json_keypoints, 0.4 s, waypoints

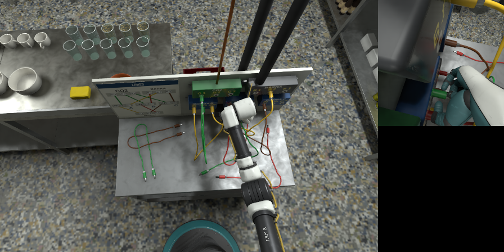R 563 -549 1015, 59 11 -80, -54 -68 -50, 13, tips 18 27 107, 18 67 108, 6 44 72, -10 41 62, -21 39 58. Base. Camera 301 -110 2003, 30 -20 -93, -56 -83 -1
{"arm": {"points": [491.9, -562.5, 1110.8, 572.1, -537.5, 1023.5, 554.3, -560.0, 1007.0], "thumb": [17.6, 27.2, 106.9], "index": [17.7, 66.9, 107.7], "middle": [6.5, 43.7, 71.9], "ring": [-9.8, 40.9, 62.3], "little": [-21.1, 38.9, 58.2]}, "base": [0.0, 0.0, 0.000]}

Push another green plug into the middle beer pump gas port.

{"arm": {"points": [480.7, -565.7, 1122.9, 561.0, -541.4, 1035.5, 543.1, -563.7, 1019.1], "thumb": [16.8, 26.9, 105.9], "index": [17.2, 66.6, 107.6], "middle": [6.5, 43.7, 74.9], "ring": [-9.8, 39.7, 69.9], "little": [-21.2, 38.6, 60.0]}, "base": [0.1, -0.1, 0.000]}
